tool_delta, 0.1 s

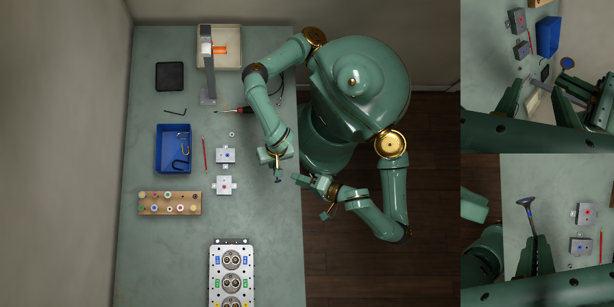R 147 1176 250, 3 98 -19, -97 -2 -25, 4. L 231 1185 200, -78 50 39, -43 -87 25, 45. Base. Camera 1447, 0 97 24, 100 0 0

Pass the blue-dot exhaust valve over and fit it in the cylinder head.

R491486534509510501496 L496506517501499504500 B500500500
